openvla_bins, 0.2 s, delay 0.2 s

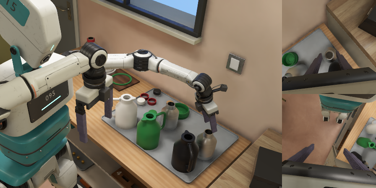R -145 104 1003, -5 81 58, 47 -49 73, 128. L 317 140 1403, 27 72 64, 29 57 -77, 60. Base. Camera 1107, 5 -81 -58

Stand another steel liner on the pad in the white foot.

128 128 128 128 128 128 255 127 135 133 128 128 128 120 128 128 128
